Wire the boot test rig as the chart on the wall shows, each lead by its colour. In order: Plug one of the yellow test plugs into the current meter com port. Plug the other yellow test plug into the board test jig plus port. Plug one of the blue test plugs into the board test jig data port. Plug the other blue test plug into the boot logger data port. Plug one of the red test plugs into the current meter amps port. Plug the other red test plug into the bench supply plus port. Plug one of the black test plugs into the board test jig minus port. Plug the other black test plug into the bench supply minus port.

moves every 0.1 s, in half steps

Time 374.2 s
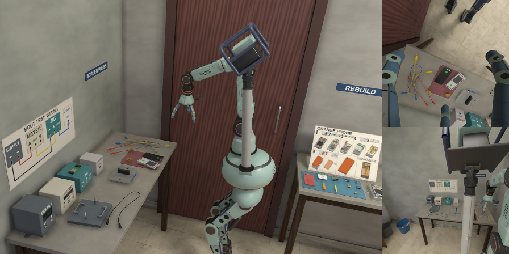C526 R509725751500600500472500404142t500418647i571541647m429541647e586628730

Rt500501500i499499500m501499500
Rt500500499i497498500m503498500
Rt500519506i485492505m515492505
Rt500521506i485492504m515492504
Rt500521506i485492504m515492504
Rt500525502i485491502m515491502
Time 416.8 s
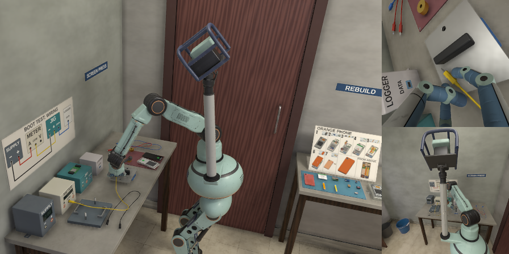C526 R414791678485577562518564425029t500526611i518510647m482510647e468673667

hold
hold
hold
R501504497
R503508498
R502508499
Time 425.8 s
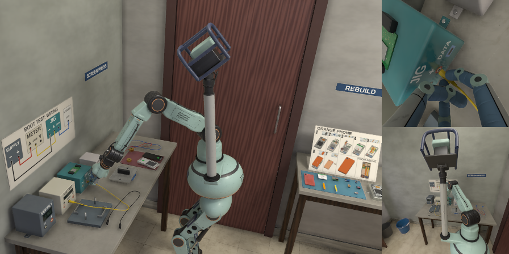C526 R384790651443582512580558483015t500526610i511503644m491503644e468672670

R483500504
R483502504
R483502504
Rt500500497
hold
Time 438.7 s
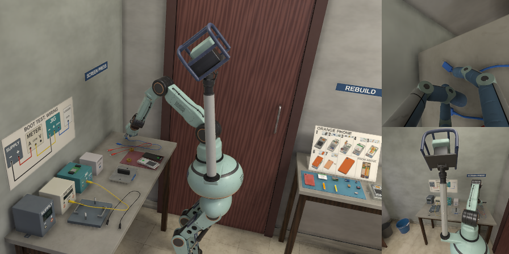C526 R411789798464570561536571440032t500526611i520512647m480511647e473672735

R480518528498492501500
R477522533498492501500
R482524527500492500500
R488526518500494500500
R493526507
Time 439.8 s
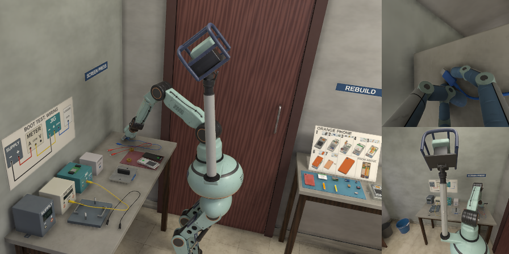C526 R405798805460570558540571442030t500526611i519509646m480509646e470682741

Ri489498498m511498498
Ri489497497
Ri496501499m503501499
Ri498504500m502504500
Rm502505501
Ri499505501m501505501
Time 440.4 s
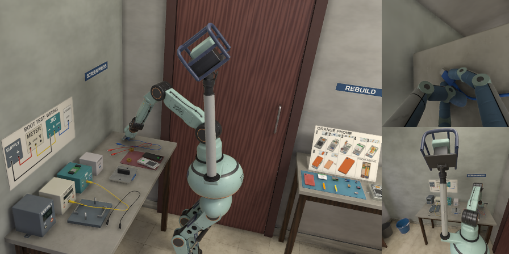C526 R405798805460571558540571442022t500526611i514507646m486507646e470682741

hold
hold
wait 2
R500488500500502500500
R502466499500504500500
R504432499500506500500i497500499m503500499
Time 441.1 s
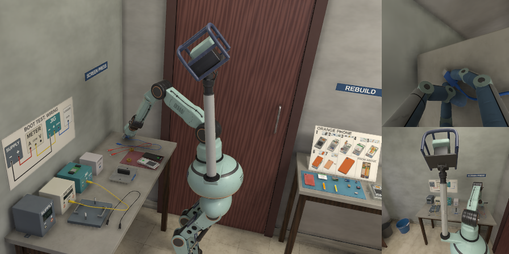C526 R406793806461571559539571441026t500526611i514511647m485511647e471679740

R508404502500508500500i494498499m506498499
R516386501500510500500i493498498m507498498
R521376503499512498500i492498498m508498498
R521370503499514498500i491498498m508499498
R522366500500512500500m509499498
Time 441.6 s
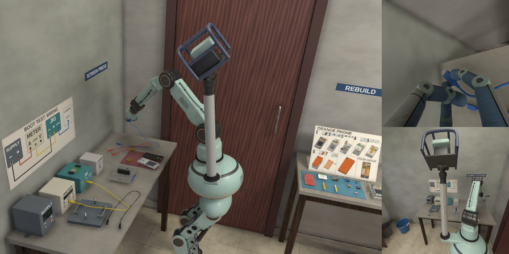C526 R410759806467571563532571437024t500526611i513510648m486510648e483659732

R518370495503508501500
R509368489504508502500
R501370480506506501500
R495370475507502503500
R490374471508498504500
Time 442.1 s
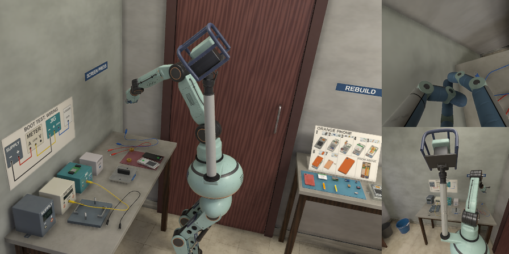C526 R412723802468567567528575440017t500526611i507509646m493510646e497643720

R486378469509498503500
R491424480
R498478494t500500497
R498500501t500499497
hold
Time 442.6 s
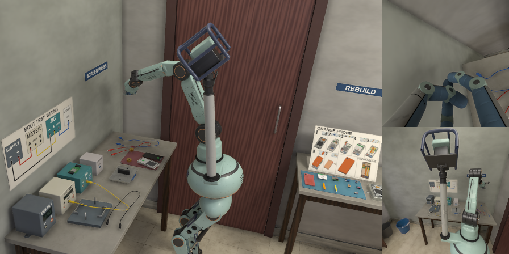C526 R410710798467564569528577442016t500525609i507509646m493510646e502639715

Rt500500498
R499502498t500500499
R497512495t500501500
R494532492499498498500t500500501
R493562490497494499500t500500502
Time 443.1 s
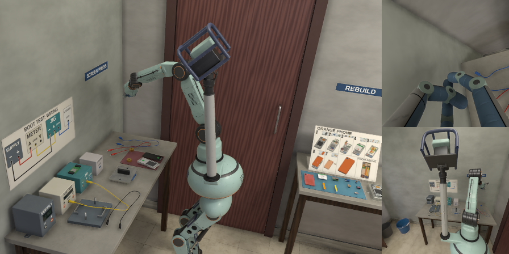C526 R409715797466564569529576442016t500525609i507509646m493510646e501639715

R492586491497492499500
R492604491496492498500t500500498
R492614491496490498500
R493620490496490498500
R494618492496490498500
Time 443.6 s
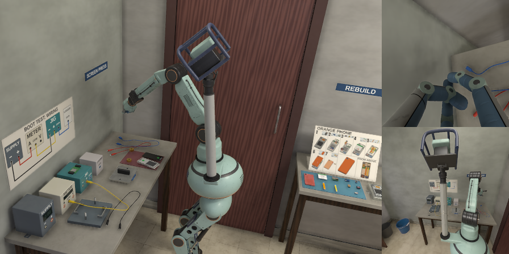C526 R407745794462567563535574442016t500525607i507509646m493510646e491647721

R494618492496490498500
R494618495496490498500t500500501
R492620498496492498500
R489614505497492499500t500500502
R485602513497494499500t500500502
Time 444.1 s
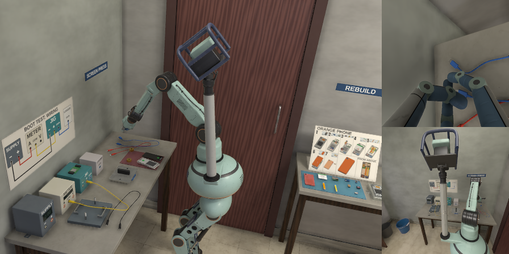C526 R404777794459570558541571443016t500525608i507509646m493510646e478663729

R482584517497496499500
R486558515t500500498
R491532511500498500500
R496512505
hold
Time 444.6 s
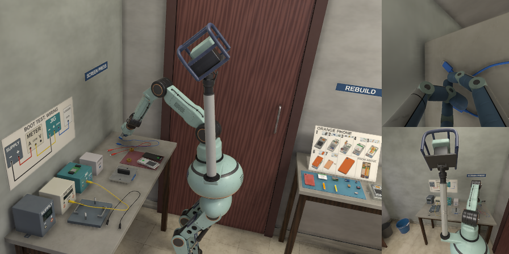C526 R402789796458571557543570443016t500525607i507509646m493510646e472674734

hold
hold
Rt500500501i505499500m495498500
Rt500500502i508500500m492499500
Rm492500500
Ri508502500m492503500
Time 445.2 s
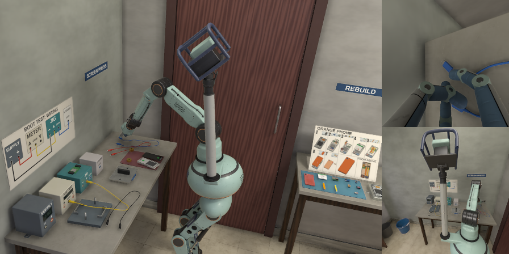C526 R402789796458571557543571443021t500525609i513508646m487508646e472674734

Rt500500498i507503500m493503500
hold
Rm497501501
hold
hold
R493506507t500500501
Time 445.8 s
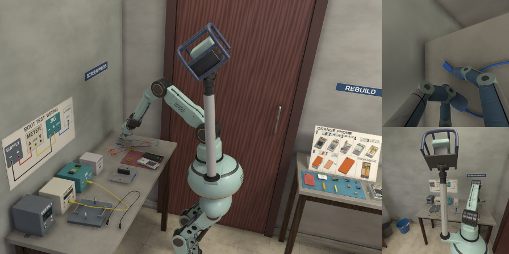C526 R402789796458571557542571443031t500525607i519511646m480511647e472674734

R486512515
R478520525500502500500t500500502
R474524530t500500502
R478526525501502502500t500500503
R486528515t500500503
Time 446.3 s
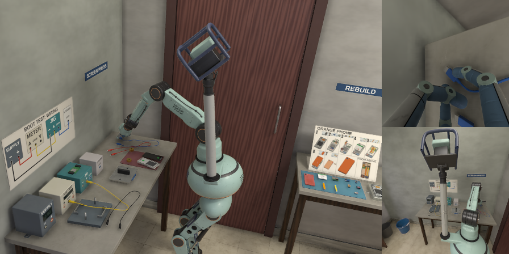C526 R396794802459571557542571443031t500526609i519511646m480511647e469682738

R495526506
R498524501
hold
R500510500i501503502m499504501
Ri501507503m498508502
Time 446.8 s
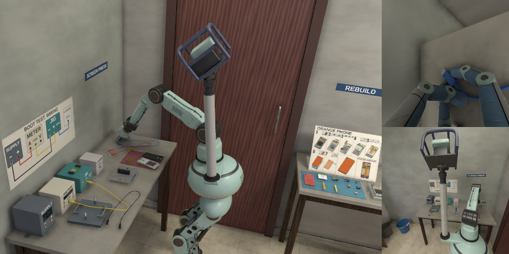C526 R396798803458570558541571443029t500526611i519508646m481508646e467686739

Ri501509503m498512502
Ri491502501m509503501
Ri486496494m512498498
Rm511498497
Ri492499496m504502499
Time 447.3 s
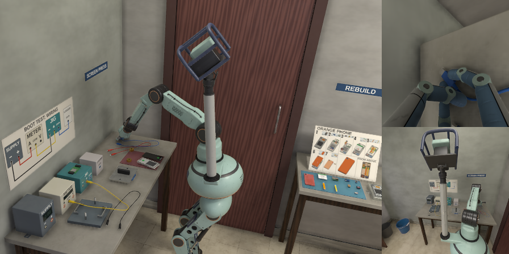C526 R395799803458570558541571443021t500526611i513506644m486505645e467686739

Ri493502497m503506500
Rm502507501
Ri493501498
hold
hold
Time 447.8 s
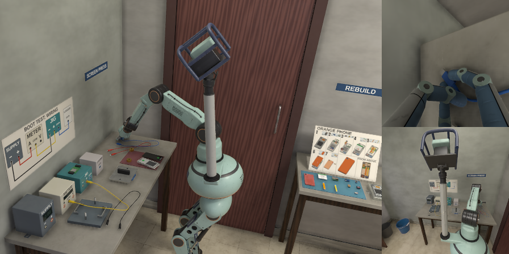C526 R396798803458570558541571443022t500526611i513507645m485506646e467686739

hold
Ri494497500m508499500
Rm508500500
Ri493498500
Rm507502500
Rm506502500
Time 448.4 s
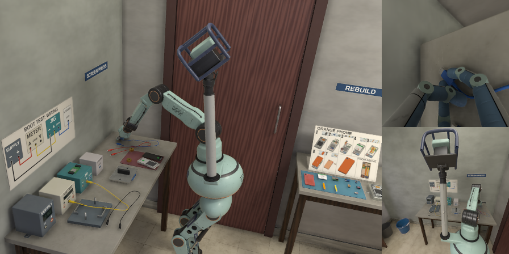C526 R395798803458570558541571443020t500526611i514504647m486504647e467686739

Ri492501498
hold
hold
hold
hold
R500494500
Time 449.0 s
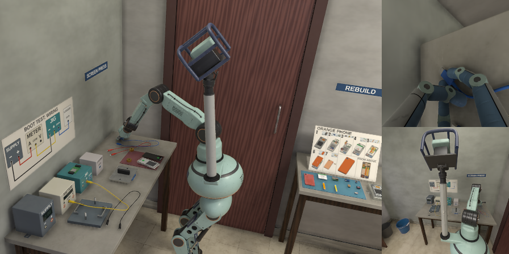C526 R396798803458570558541571443020t500526611i514504647m486504648e467686739

R502482499499502498500
R504464499500506500500i492499498m507500498
R506454498500506500500i493498498m508498498
R505460497500506500500i494498499m507499499
R502472499
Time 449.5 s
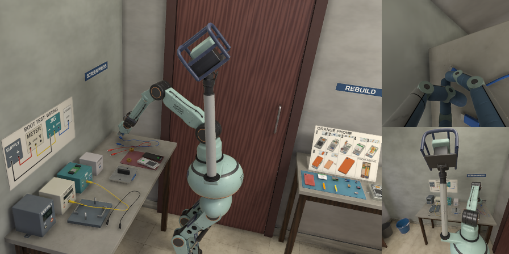C526 R397789803461570559538571441013t500526612i507504646m492505648e469679736

R500486500500502500500
hold
Rt500500499
R500500500t500500497i504502500m496502500
Rt500499498i506503500m494503500
Rt500499498i506503500m494503500
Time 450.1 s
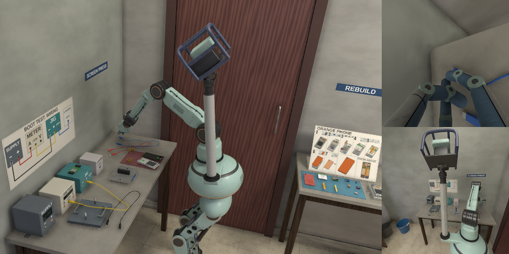C526 R397788803461570560538571441016t500525609i509505647m490507648e470678736

Rt500500498i506504500m494503500
Ri506504499m494503499
Ri507504500m494503499
Rt500500501m495502499
hold
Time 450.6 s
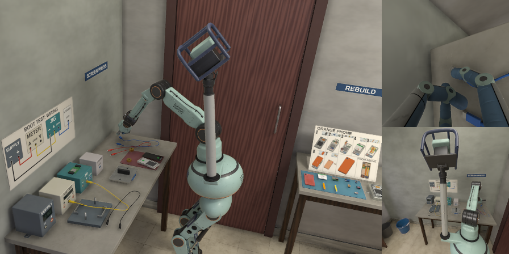C526 R397788803461570560538571441029t500525607i518510646m482511647e470678736

Rt500500502
Rt500500502
Rt500500503
Rt500500502
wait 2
R498508501500498500500
R498518504500494500500
R499532506500490500500
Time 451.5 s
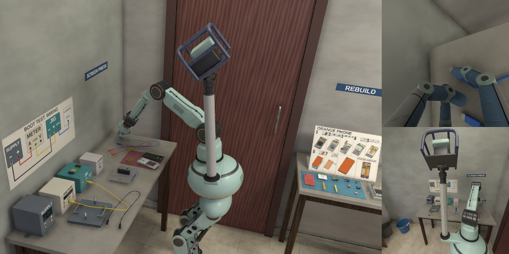C526 R396790803460570559539571442031t500525611i519511647m480511647e469679737

R497542507500488500500
R498540504500490500500
R498530501
R500518500
Ri501502501
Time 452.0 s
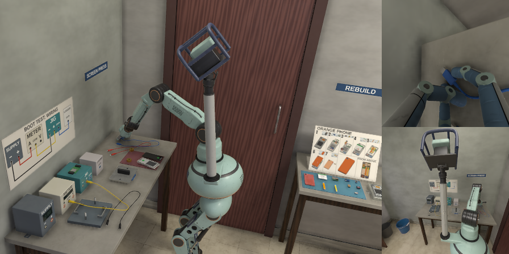C526 R396798804456570556543571444029t500525611i519509646m481509646e468685740

Ri502505501m499506501
Ri502508502m498509502
Ri498506502m503507502
Ri489498498m511498498
R500508500m511497497
Ri493498498m507498498
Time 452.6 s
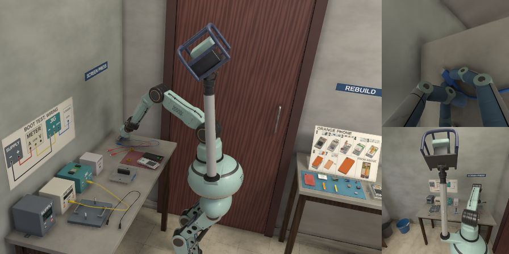C526 R396798804456570556543571444022t500526611i514507645m486507645e468685740

Ri498503500m503502500
Ri498504501m502504501
hold
Ri499504501m501504501
hold
Ri500504501m500504501
Ri501504501
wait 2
R500496500
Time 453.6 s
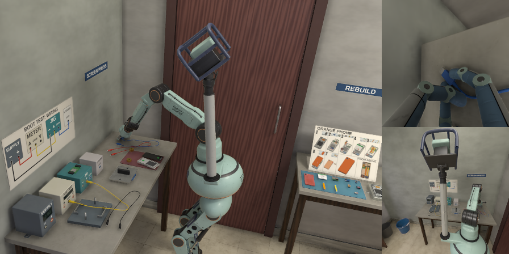C526 R396798804456570556543571445023t500525611i515508646m486508646e468685740

R500488500
R500484500i498501500m502501500
R500484500i496500499m504499499
Ri494499499m506499499
R500498500i494499499m507499499
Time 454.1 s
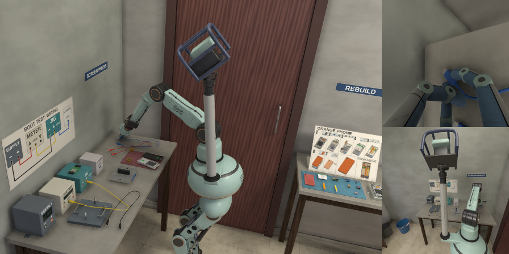C526 R396795804456570556543571444025t500525611i515511647m486510647e469683739

Ri493499499
Ri492499499m508499498
R500496500
R500484500i491499498m509499498
R502466499501502502500
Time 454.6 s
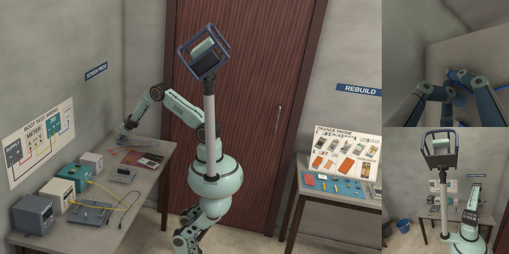C526 R396794804456570556543571444021t500526611i512511648m490510647e469682739

R506434498501506502500
R511412498504506502500
R509436499
R504480499500502500500
Rt500500499
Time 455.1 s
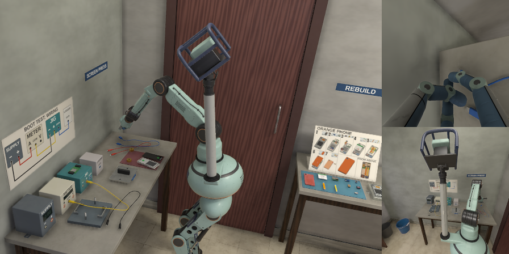C526 R398778804457569559540573444017t500525611i508510647m494510647e474671735

Rt500500497
hold
Rt500500497i508499500m491499500
hold
Ri508500500
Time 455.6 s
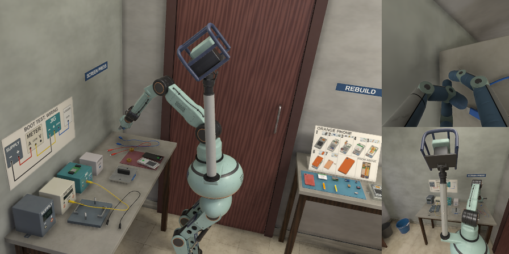C526 R398779804457569559540573444020t500526608i512509647m489508647e474671735

Rt500500501i506502500m493502500
Rt500500502
hold
Rt500500503
hold
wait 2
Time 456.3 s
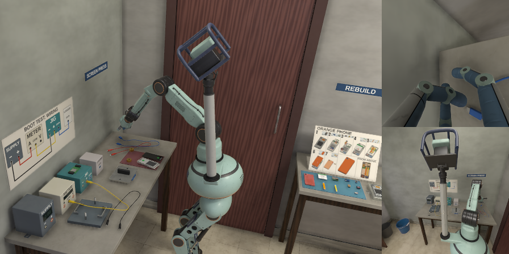C526 R398779804457569559540573444029t500526611i518511647m482510647e474671735

R504508492499500498500
R508522483495500496500
R512538472491500494500
R517548464489500491500
R515540468490500492500
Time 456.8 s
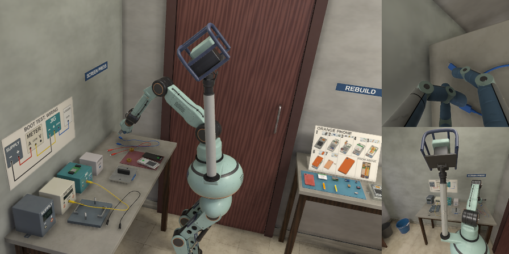C526 R400786798461574555543567440029t500526611i518511647m482510647e472673735

R510528479492500496500
R506514491
R502504496499500498500
hold
R500500500
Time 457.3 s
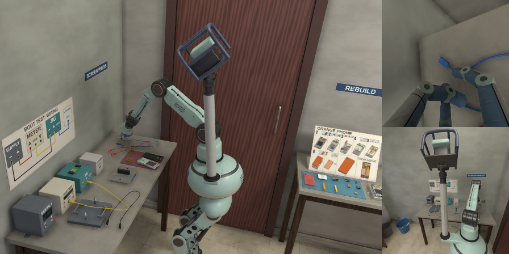C526 R402790795463577552545564438029t500526611i518511647m482510647e472674734

R499502503
R493508512500498500500
R488514521500496500500
R486522526500494500500
R486530526
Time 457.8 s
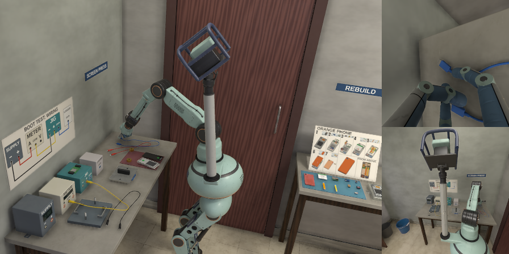C526 R400793799461577551546564439029t500526611i518511647m482510647e471678737

R490532514500498500500
R495528503
R498516501
Rm499502501
Ri501506501m498505502
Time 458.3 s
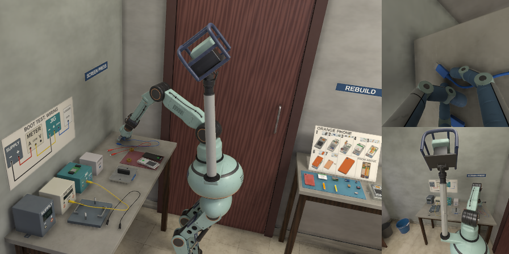C526 R398798801461577551547564439026t500526611i517507646m483508646e469683739

Ri503509502m497508503
Ri491501501m508500501
R500508500i488497496m511497496
hold
Ri497499498m504499498
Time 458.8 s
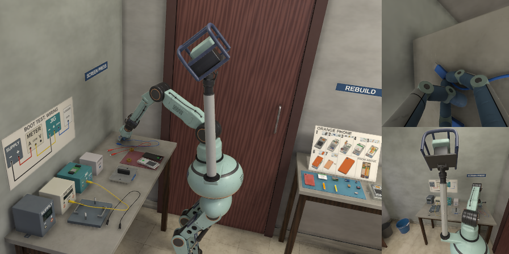C526 R398799801461577551547564439014t500526611i508505643m492505643e469683739

Ri502503502m498503502
Rm499502503
Ri502502503m498501503
Rt500500497i503501502m497501502
Rt500499498i504501503m495501503
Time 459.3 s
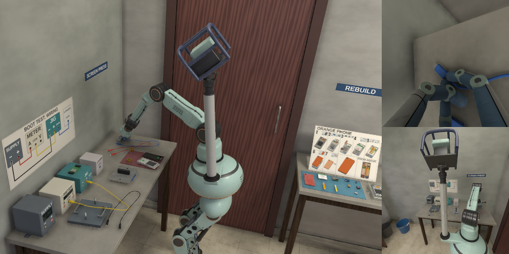C526 R398799801461577551547564439015t500526610i509505645m491505645e469683739

Rt500499497i506502503m494502503
Rt500500498i507503504m493503504
Ri508503504m493503504
Ri508503504m492503504
Ri490497496m510497496
Rt500500501i485496492m515496492
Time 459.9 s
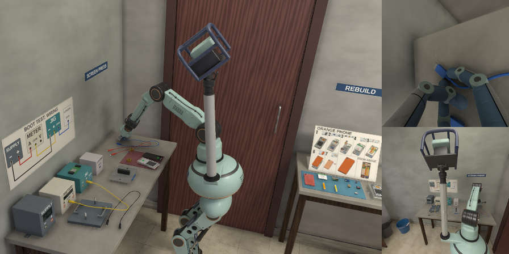C526 R398798801461577551547564439020t500526607i514504647m486503647e469683739

Rt500500502
Rt500500503i491497495m509498495
Rt500500503
Ri492499496
Rt500500497
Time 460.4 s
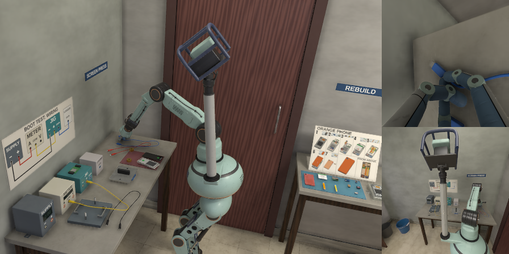C526 R398799801461577551547564439010t500526609i506501644m494501644e469683739

Rt500499498
Rt500499497
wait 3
R500484500
R502468499501502502500
R505452497502510503500
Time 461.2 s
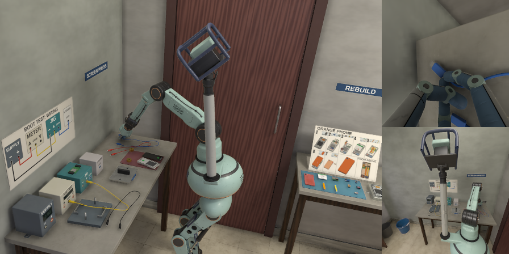C526 R398795801461576551546565439009t500525608i506501644m494501644e470680738

R508442497504516502500
R508448497504518502500
R506464498503514501500
R504482499500508500500
R502494499
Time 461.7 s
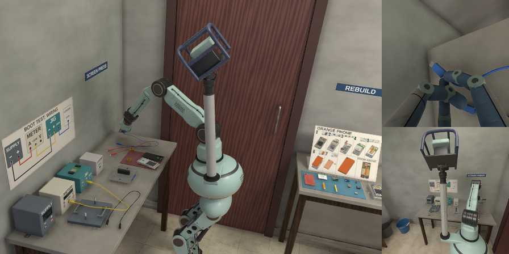C526 R400784800466575558537567435009t500525608i506501644m494501644e472673734

hold
hold
R501484502503500501500
R504464502
R510436500504502502500
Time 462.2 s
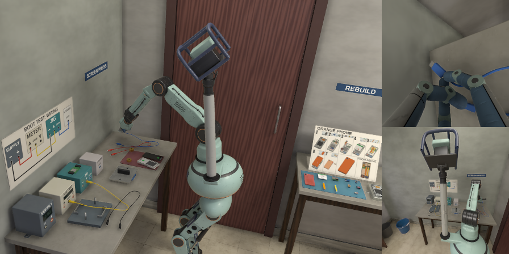C526 R401780800466574559537567436009t500525608i506501644m494501644e473671733

R514410503508504504500
R516390501509502503500
R514380500509502503500
R514378495509502506500
R512378492509500506500
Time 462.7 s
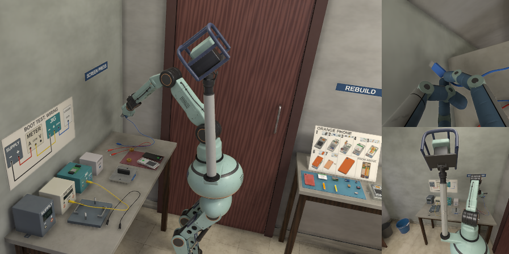C526 R405750800464567565532574441009t500525608i506501644m494501644e485653726

R507376488511498505500
R503378483511498505500
R500378476511498505500
R497382471511496505500
R491382462512494507500
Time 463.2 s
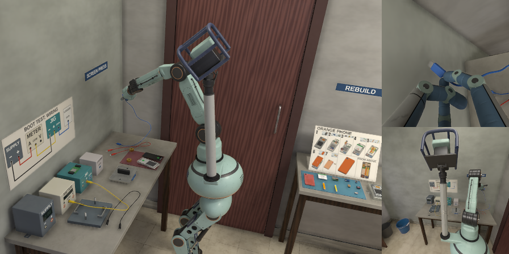C526 R405716795459559570530581449009t500525608i506501644m494501644e500640715

R487388453512492507500
R485394440512490507500
R485406425509488506500
R485422411506484505500
R484436399505482504500
